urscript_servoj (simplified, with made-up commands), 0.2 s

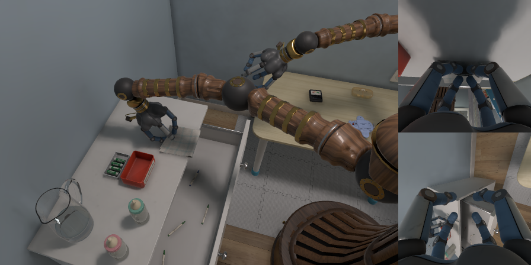R joints 29 82 -95 105 56 -53 -95, 749 113 324, 46 47 -76, -88 11 -46, 60, tips 0 -40 179, 40 0 179, 0 40 179, -40 0 179. L joints 8 81 96 43 -89 -108 135, 705 541 228, -31 -38 -87, 94 4 -34, 19, tips 0 20 178, 21 1 177, 0 -19 177, -20 0 177. Torso joints 238. Camera -5 758 1209, 54 -27 -80, -48 -88 -2
right: servoj([0.5056, 1.4315, -1.6642, 1.8305, 0.9780, -0.9203, -1.6524])
right: rq_move(176)
right: set_thumb([0.000, -0.040, 0.179])
right: set_index([0.040, 0.000, 0.179])
right: set_middle([0.000, 0.040, 0.179])
right: set_ring([-0.040, 0.000, 0.179])
left: servoj([0.1449, 1.4126, 1.6749, 0.7466, -1.5511, -1.8867, 2.3493])
left: rq_move(230)
left: set_thumb([0.000, 0.020, 0.178])
left: set_index([0.021, 0.001, 0.177])
left: set_middle([0.000, -0.019, 0.177])
left: set_ring([-0.020, 0.000, 0.177])
set_torso([0.238])

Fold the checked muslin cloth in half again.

right: servoj([0.5057, 1.4345, -1.6616, 1.8311, 0.9824, -0.9218, -1.6534])
right: set_ring([-0.039, 0.000, 0.179])
left: servoj([0.1312, 1.4485, 1.6977, 0.7782, -1.5921, -1.8546, 2.3347])
left: rq_move(161)
left: set_thumb([0.000, 0.047, 0.179])
left: set_index([0.047, 0.000, 0.179])
left: set_middle([0.000, -0.046, 0.178])
left: set_ring([-0.047, 0.000, 0.178])
set_torso([0.236])
